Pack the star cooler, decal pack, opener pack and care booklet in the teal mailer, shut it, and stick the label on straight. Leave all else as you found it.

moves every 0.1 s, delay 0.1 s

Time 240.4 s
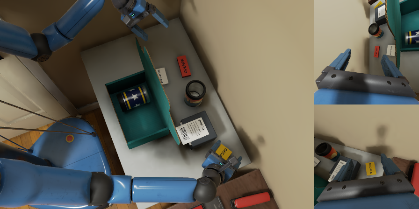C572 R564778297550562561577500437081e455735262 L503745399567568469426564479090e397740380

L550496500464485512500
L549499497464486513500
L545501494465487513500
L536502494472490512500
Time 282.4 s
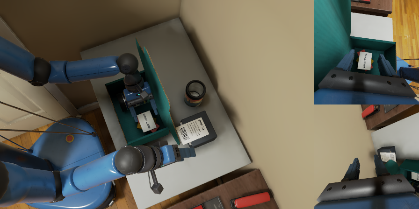C572 R524748289575564517438577486044e417758265 L489788333527577442405510469069e394753363

L489475529520525467500
L489477531524525468500
L490479531526524469500
L492481531528524471500
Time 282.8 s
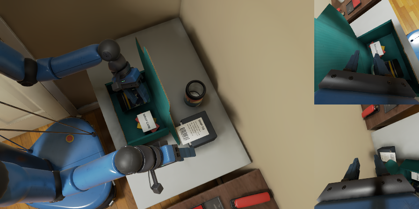C572 R524748289575564517438577486044e417758265 L484776346545575451419558513043e382757364

L492482531531524474500
L493483532534524476500
L494484533535524478500
L494484534537524481500
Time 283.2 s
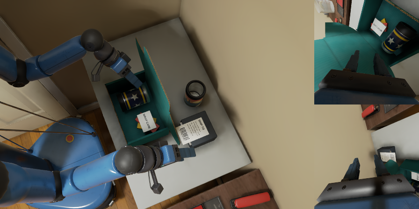C572 R524748289575564517438577486044e417758265 L481768360560572466461564566043e374758364

L495483534538523484500
L496482534540522486500
L498480534541522489500
L499478535542521492500
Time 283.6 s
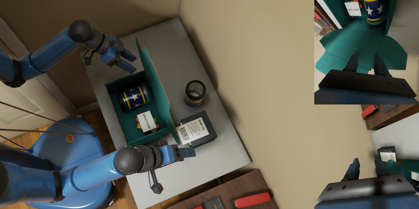C572 R524748289575564517438577486044e417758265 L479761375570569484503520598043e371758364

L501476536542521495500
L502473537543520499500
L503471538543519502500
L505469538543519505500
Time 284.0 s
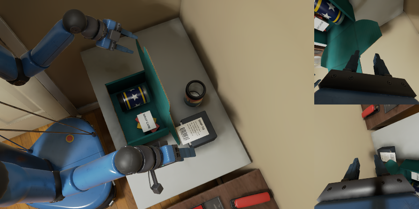C572 R524748289575564517438577486044e417758265 L479750391574567505533458585043e375758366

L505469538541518507500
L504474531534515507500
L503481522525511507500
L501489512514505504500
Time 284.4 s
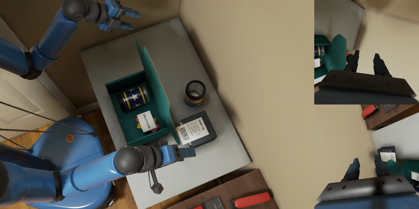C572 R524748289575564517438577486044e417758265 L481737407572565525555425536043e386755370

L500496504
L500500500500500500500
hold
hold
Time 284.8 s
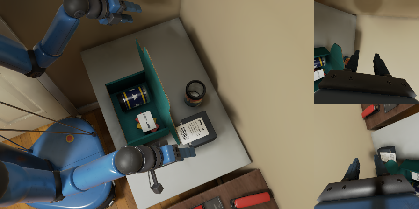C572 R524748289575564517438577486044e417758265 L481735410571564529559423524043e388755372

B496496499
B489488498
B481479497
B474473496
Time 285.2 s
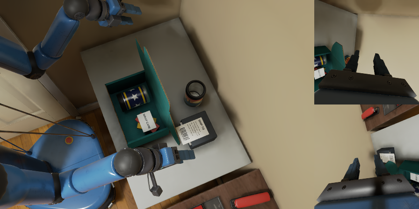C572 R523748286575564516437577486044e416758262 L481736407571564529559424525043e387755369

B470469495
B469467494
B470469495
B474473496
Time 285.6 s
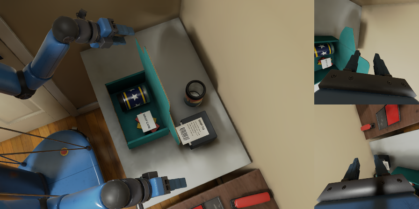C572 R516748263575564515437577487044e410758244 L475734385572564528560423523043e382755352

B480479496
B487485497
B494493499
hold
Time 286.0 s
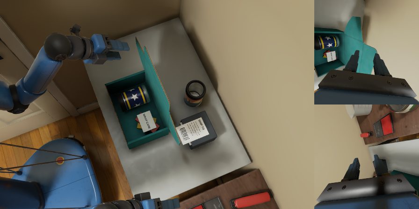C572 R511748251576564515437577488044e404758231 L471734373572564527560423523043e378755338

hold
hold
hold
hold
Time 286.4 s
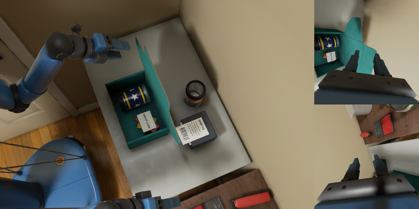C572 R512748253575564514437577488044e404758231 L472735375572564527560423523043e378755338

hold
hold
hold
hold
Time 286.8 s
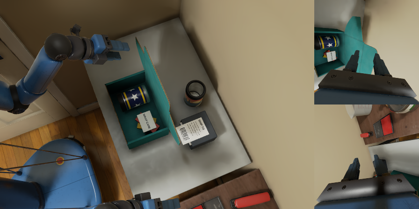C572 R511748251575564515437577488044e404758231 L472734373572564527560423523043e378755338

R503502520508494502500 L505508507492504500500
R505505539516487505500 L509516512484508501500
R506507548519483508500 L512521517479510504500
R506507553520481511500 L513523520477511506500
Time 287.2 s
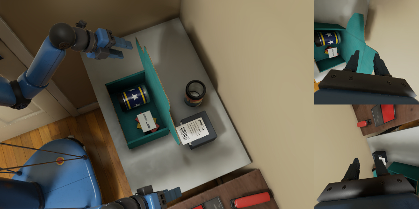C572 R513750262569564533435575491044e406757231 L474739377572568511563428530043e379754342

R505507554520481514500 L512524522478511509500
R504507553518481517500 L512525523479510512500
R503506551515481519500 L511525523481510515500
R502506549512481521500 L510524523484509517500
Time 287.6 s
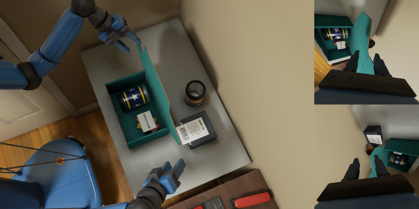C572 R515753285541562567422561491044e419754233 L480750387560576476578451539043e389747356

R502506548508481522500 L508520519489507515500
R501506547505481523500 L505516515494505512500
R500505540503484520500 L502509508497503507500
R500503530501487516500
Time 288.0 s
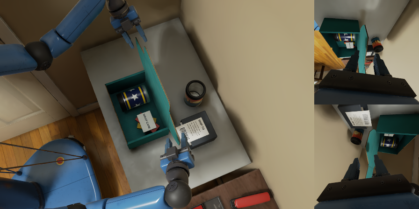C572 R516756306499561579410535472044e440745240 L483758395540582459590474536043e400734369

R499500516500492509500 L499500500
hold
L499499499
hold
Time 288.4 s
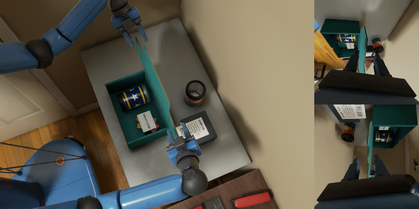C572 R516757312485559579410525464044e449737244 L483759395539582458590475536043e401732370

R500500500 L500500499500500501500
hold
R500507500499500502500 L500506500499500502500
R500520500497500507500 L500517500497500505500
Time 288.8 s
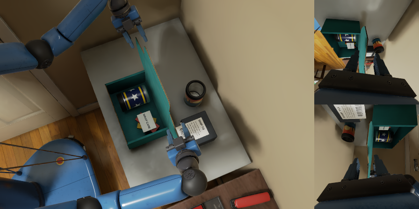C572 R516757312485560579410525464044e449737244 L483759395539582458590476536043e402732370

R500531500496500510500 L500528500495501509500
R500537500496501511500 L500534500495501512500
R500537500496501511500 L500534500496500512500
R500531500496500509500 L500528500497500510500
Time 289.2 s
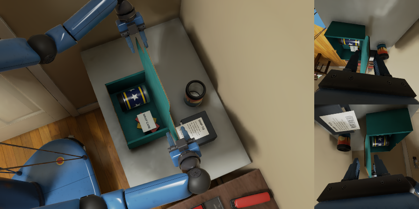C572 R516771312476561576407509464044e453734245 L483772395526584452593492536043e405728372

R500521499496500506500 L499518500499500507500
R499509499 L499508500
hold
R499499499500500500500
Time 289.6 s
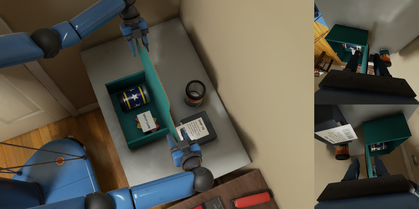C572 R516779312471562573407500463044e457729247 L484779395519585450593500536043e410722374

R500499500500500500462 L500499500500500500462
hold
hold
hold
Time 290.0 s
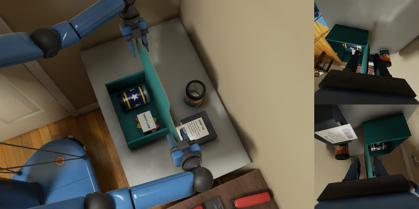C572 R516779312471562573407500463033e457729247 L483779395519585450593500536043e410722374

hold
hold
hold
hold
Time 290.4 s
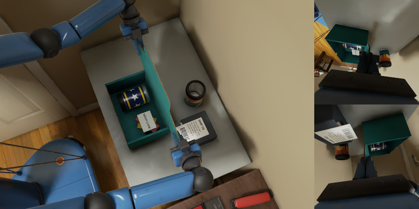C572 R516779312471562573407500463007e457729247 L483779395519585451593500536007e410722374

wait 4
R500499499
hold
hold
R497499498500505500500 L497499499500495500500
R495499498500511500500 L495499498500489500500
R492499497500515500500 L492499496500485500500
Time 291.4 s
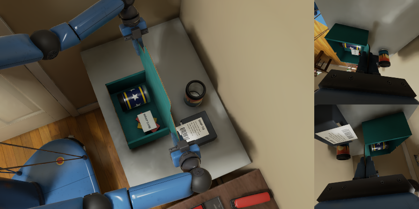C572 R516779312475562575405500468007e455731246 L483779394521585451591501541006e409723373

R490499497500517500500 L491499495500482500500
R489499498500518500500 L491499495500481500500
R489499499500518500500 L492500495500482500500
R490499500500518500500 L493500494500482500500
